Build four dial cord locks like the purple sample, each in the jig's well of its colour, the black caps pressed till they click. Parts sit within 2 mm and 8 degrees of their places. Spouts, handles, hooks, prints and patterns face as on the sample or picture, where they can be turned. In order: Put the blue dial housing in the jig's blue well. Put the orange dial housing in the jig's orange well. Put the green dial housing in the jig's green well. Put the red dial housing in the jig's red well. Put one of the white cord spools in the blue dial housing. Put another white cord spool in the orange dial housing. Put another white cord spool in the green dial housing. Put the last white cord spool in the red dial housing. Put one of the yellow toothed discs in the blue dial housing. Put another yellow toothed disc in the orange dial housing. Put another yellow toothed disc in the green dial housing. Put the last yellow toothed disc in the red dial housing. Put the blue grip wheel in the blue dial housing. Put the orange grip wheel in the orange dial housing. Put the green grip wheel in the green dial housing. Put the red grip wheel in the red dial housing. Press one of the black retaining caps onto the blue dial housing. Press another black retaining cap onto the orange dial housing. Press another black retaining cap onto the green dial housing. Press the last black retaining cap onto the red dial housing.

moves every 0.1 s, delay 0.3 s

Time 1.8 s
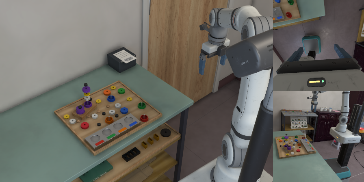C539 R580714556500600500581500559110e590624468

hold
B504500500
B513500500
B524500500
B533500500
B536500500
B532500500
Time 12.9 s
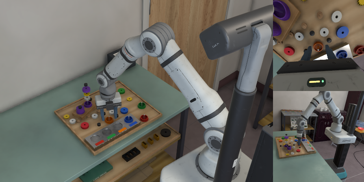C539 R470785552500600500596500527048e520656515

R500499500501500500481
hold
R500499500500500500500
R500500500
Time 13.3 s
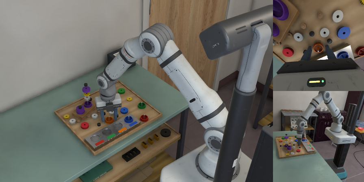C539 R470786552500600500596500527048e520657515

hold
hold
R500498500500500500494
R500487499
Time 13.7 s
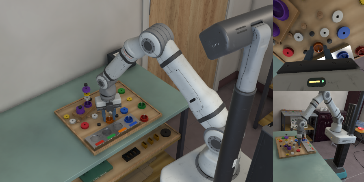C539 R470785552500600501596500527034e520657515

R503476496
R516477482
R526485470
R525496471
R518504479
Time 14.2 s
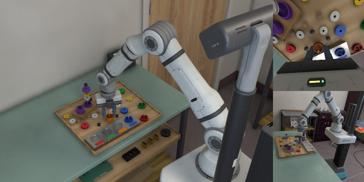C539 R473778549500600501596500527034e524650511

R509508490
R502506497
R500503500
R500501500
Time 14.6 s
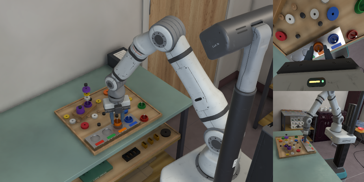C539 R481778540500600501596500527034e528645507

hold
hold
R500502500
R500504500
R500504500
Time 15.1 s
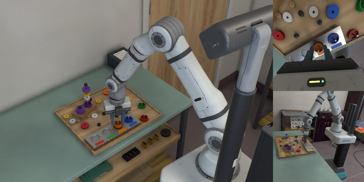C539 R481779540500600501596500527034e527646507

R500503500
R500503500
R500503500
R500502500
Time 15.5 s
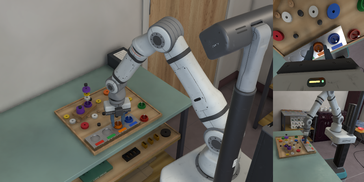C539 R481781540500600501596500527034e526647508

hold
hold
R500500500500500500511
hold
hold
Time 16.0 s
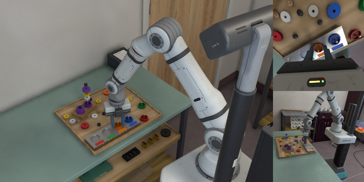C539 R481782540500600501596500527034e526647508

hold
R500494501500501500500
R501484502500502500500
R508477511500506500500
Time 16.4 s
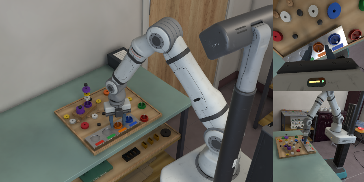C539 R481782540500600501596500527045e526647508

R518477524500512500500
R525483535500516500503
R528491539500517500500
R528497540500517500500
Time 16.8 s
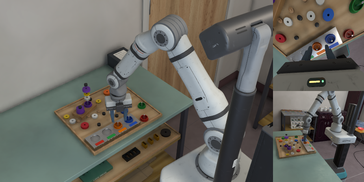C539 R485774545500600501599500517045e532643508

R528500541500518500500
R529501541500518500500
R529503540500517500500
R524507533500514500500
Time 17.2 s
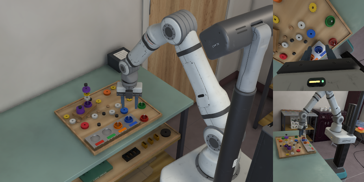C539 R497771563500600500600501491048e539644516

R516510523501511500500
R509509513501507499500
hold
hold
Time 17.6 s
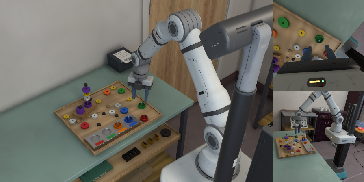C539 R507774577499600500595501469048e543647524

hold
hold
R500511500
R500521500
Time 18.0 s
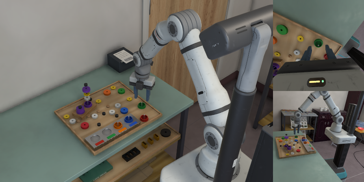C539 R508775578500600501594500467048e543648525

R500521500
R500515500
R500510499
R500508500
